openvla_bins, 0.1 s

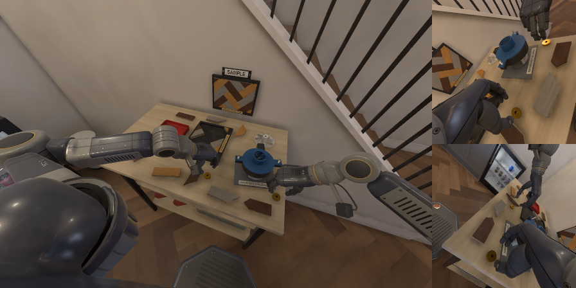R 230 167 515, 1 63 78, -95 -24 21, 37, tips 15 21 125, 23 73 125, 6 73 125, -10 40 66, -21 39 60. L -34 94 571, -1 68 73, -80 43 -41, 37, tips 14 -21 124, 24 -73 125, 6 -73 125, -10 -40 66, -21 -39 60. Base. Head 20 47. Camera 556, 0 -68 -73

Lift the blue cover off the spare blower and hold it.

127 117 118 138 127 123 99 128 128 128 128 128 128 128 128 128 128 128 128 128 128 128 129 121 121 128 146 148 97 128 128 128 128 128 128 128 128 128 128 128 128 128 128 128 128 128 128 128 128
